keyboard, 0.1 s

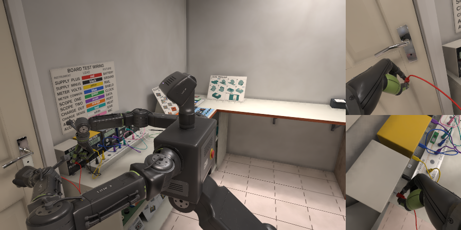R -523 585 1008, -48 80 -36, 30 53 79, 2, tips 15 34 124, 16 56 126, 7 45 62, -10 43 56, -22 42 51. L -580 527 750, -35 81 47, 84 49 -22, 1, tips 15 -35 125, 16 -55 126, 6 -45 63, -10 -43 56, -22 -42 51. Base. Camera 665, -1 32 95, 100 2 0

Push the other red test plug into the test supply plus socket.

R> a1 w1 x2 L> x1
